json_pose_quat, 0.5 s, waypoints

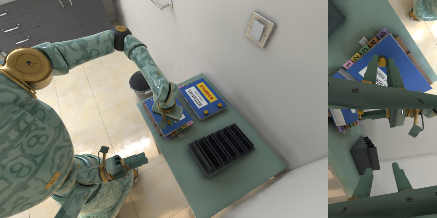R 402 207 129, 70 71 2, -8 5 100, 40. L 412 398 96, 0 0 -100, -100 -4 0, 18. Base. Camera 595 110 750, -30 44 -85, 89 45 -8
{"right": {"position": [0.402, 0.207, 0.129], "rotation": [0.303, 0.235, 0.658, 0.648], "gripper": 0.040}, "left": {"position": [0.412, 0.398, 0.096], "rotation": [0.001, -0.720, 0.694, 0.000], "gripper": 0.018}, "base": [0.000, 0.000, 0.000]}

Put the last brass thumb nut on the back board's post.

{"right": {"position": [0.401, 0.207, 0.129], "rotation": [0.304, 0.235, 0.658, 0.648]}, "left": {"position": [0.412, 0.398, 0.097], "rotation": [0.003, -0.721, 0.693, 0.000], "gripper": 0.000}, "base": [-0.041, 0.015, 0.220]}
